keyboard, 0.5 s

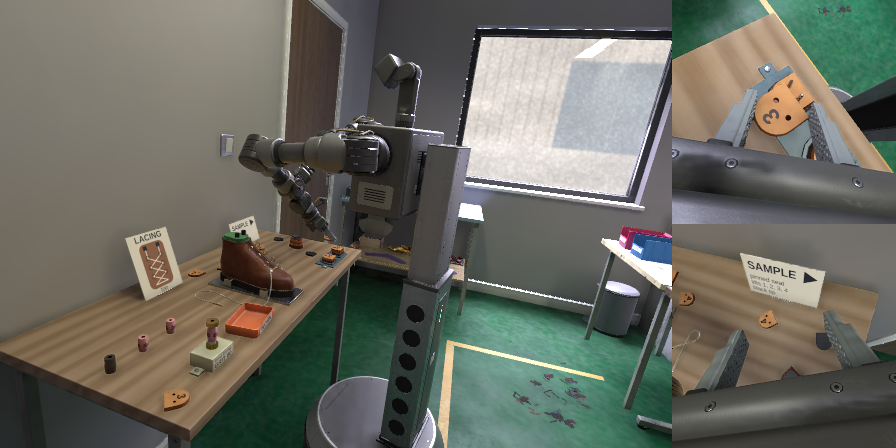R -193 288 1585, -66 74 -11, -16 0 99, 76. L 16 457 1493, 63 72 30, 43 0 -90, 52. Base. Camera 544, 2 26 97, 100 -9 0

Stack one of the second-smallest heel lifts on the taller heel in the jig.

L> d27 f4 x8
